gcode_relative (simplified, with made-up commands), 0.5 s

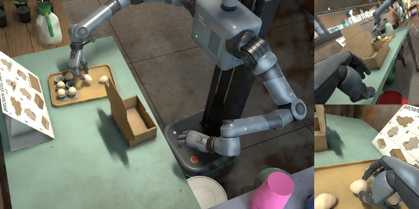R 636 -303 849, -22 26 -94, 81 58 -3, 14, tips 16 25 123, 25 67 124, 6 44 66, -13 41 58. L 408 315 891, 6 -38 -92, -62 71 -33, 31, tips 17 -23 124, 26 -71 125, 6 -70 124, -15 -71 121. Base. Camera 962 914 2080, -35 -54 -76, -87 49 4

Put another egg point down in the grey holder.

T1 G91 G1 X13.6 Y-2.8 Z37.5 A-11.8 B-14.5 C-3.4 S0.0
T1 M100 (thumb) 0.6 -1.4 0.1
T1 M100 (index) 0.8 1.2 0.5
T1 M100 (middle) 0.0 0.5 -1.6
T1 M100 (ring) -0.1 1.4 -0.7
T2 G91 G1 X0.0 Y0.0 Z0.0 A0.0 B0.0 C0.0 S30.8
